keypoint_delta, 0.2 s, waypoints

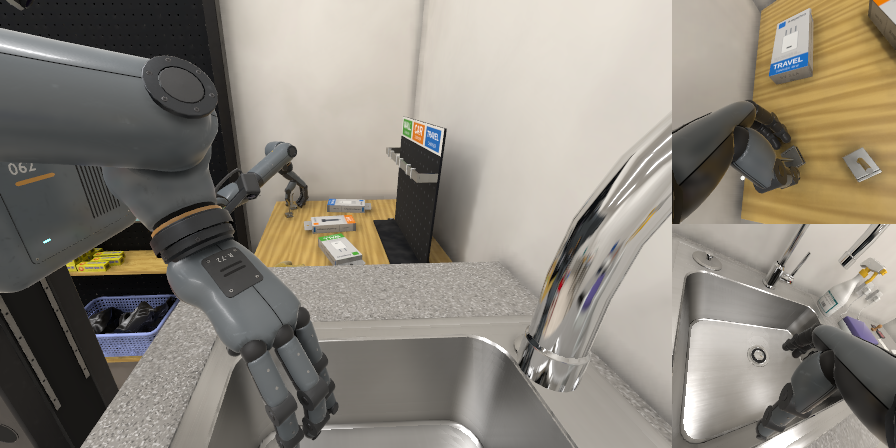R -62 247 207, 0 100 0, 79 0 -61, 96, tips 17 -13 122, 29 106 123, 6 107 125, -18 107 121. L -172 418 1170, -22 97 -12, -84 -25 -48, 36, tips 17 -20 123, 26 -73 125, 6 -73 124, -15 -74 121. Base. Camera 440, 0 40 92, 100 0 0

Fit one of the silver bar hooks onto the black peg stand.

R500500501 L499502499496500499504501503t500500500i500499500r500500500 B500500500
